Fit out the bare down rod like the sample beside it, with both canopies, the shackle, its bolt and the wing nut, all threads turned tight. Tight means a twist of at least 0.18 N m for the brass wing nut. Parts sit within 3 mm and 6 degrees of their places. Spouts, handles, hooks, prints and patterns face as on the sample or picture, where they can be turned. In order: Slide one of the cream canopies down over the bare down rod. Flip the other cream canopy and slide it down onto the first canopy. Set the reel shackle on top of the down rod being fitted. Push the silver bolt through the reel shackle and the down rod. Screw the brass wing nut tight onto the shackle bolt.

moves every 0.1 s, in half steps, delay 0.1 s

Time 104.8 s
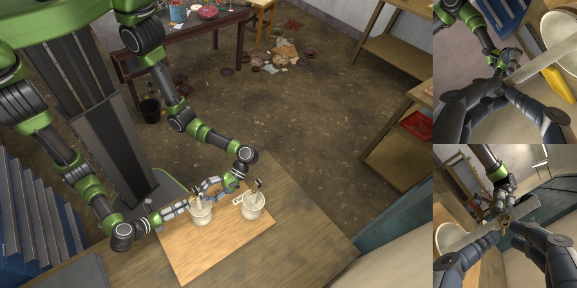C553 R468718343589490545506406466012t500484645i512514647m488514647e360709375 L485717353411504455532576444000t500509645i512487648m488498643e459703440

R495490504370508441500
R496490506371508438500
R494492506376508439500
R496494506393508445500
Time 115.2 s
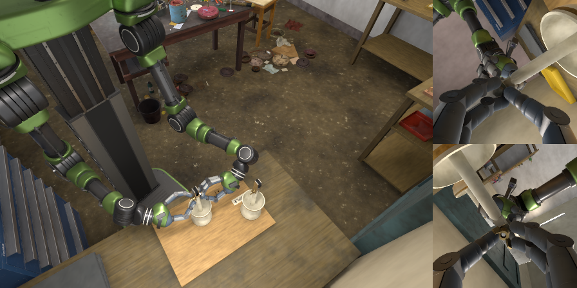C553 R473716347587497549456451575013t500484645i512515647m488515647e347707385 L485717353411504454532576444000t500507644i512487648m488499642e459703440

R501506496621496565500t500501500
R501506496628496564500
R499508498629496564500m500497499
R497506499629496562500m500496499
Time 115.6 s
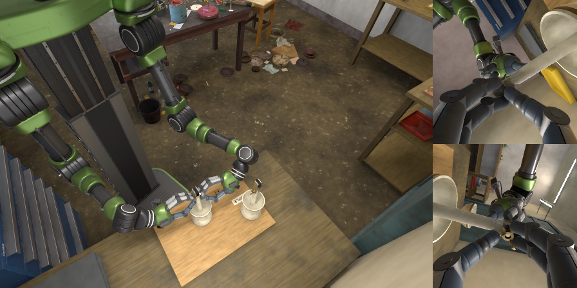C553 R474718347588495548483404521014t500485645i512515647m488517647e355708379 L485717353411504454532576444000t500508644i512487648m488500642e459703440

R497504499631498561500m500493498
R499504498631500563500i500501500m500490497 Li500504499m500498502
R498506501624500561500m500489497
R497504503585500542500m500490497 Lt500492496
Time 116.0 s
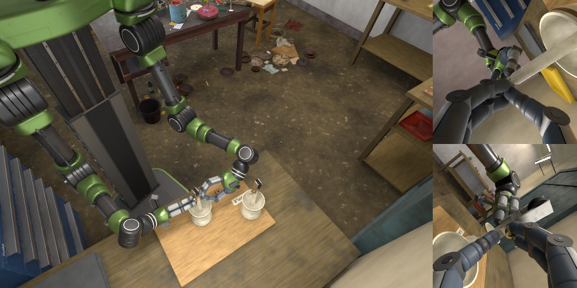C553 R474718347590492544520418446014t500485645i512514647m488519648e364709372 L485718353411504454533577444000t500508644i512498644m488499642e459703440

R496504501544500520500
Ri500496499
Ri500495499m500498499 Lt500493497
Ri500495499m500501500
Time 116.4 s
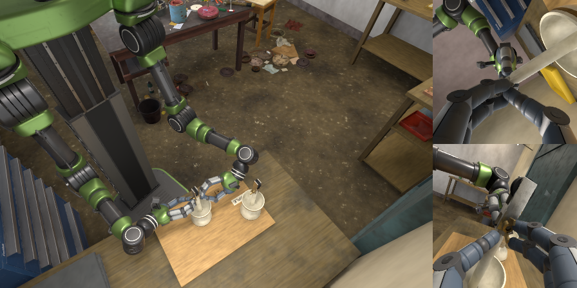C553 R473719347591494541533449420012t500485645i512518647m488510645e366708370 L485718353411504454532577444000t500507644i512498644m488499643e458703440

R498498501500500500500i500494499m500502501 L498498501500500500500
Rm500504501
hold
Ri500495499
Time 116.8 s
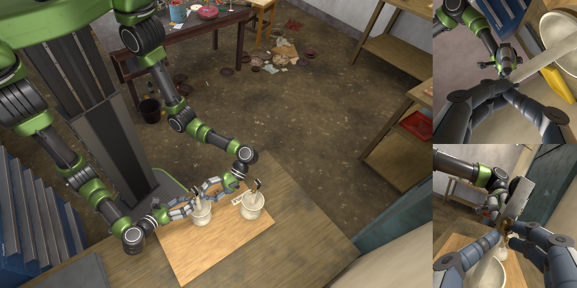C553 R473719347591494541533449420011t500485645i512515647m488512646e366708370 L485718353411504454532577444000t500506644i512498644m488498643e459703440

hold
Lt500499500i500498501m500496502
Ri500497498 Lt500501501i500496502m500494503
R496500501 Li500497502m500496502
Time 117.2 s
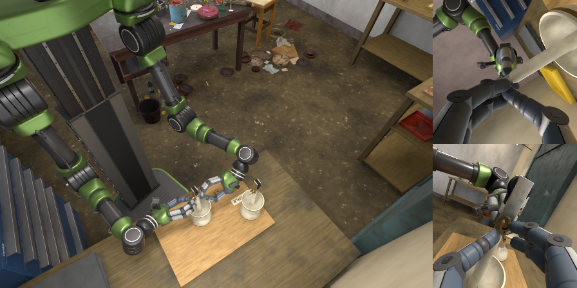C553 R473719347591494541533449420011t500485645i512514647m488514646e366708370 L485718353411504454532577444000t500506644i512498644m488497644e459703440

R494500500i500498499 L499498503t500499500
R489500498497500499500 L499498503i500498501
R481498494495500498500i500499500 L501498504t500495498i500501500m500501500
R477498489487500494500i500501500 L506498506t500495498i500502500
